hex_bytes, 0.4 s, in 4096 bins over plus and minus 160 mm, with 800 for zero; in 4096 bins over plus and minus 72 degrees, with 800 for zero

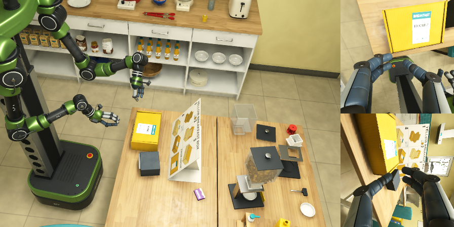R -232 1423 1145, 94 35 -7, 34 -94 -3, 20, tips 0 -20 145, 12 18 146, -12 18 147. L -110 1374 1309, 7 98 -16, -33 -12 -94, 22, tips 0 20 145, 12 -19 146, -12 -19 147. Base. Camera 2395, 5 76 65, 100 -6 0

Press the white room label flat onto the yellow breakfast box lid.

done
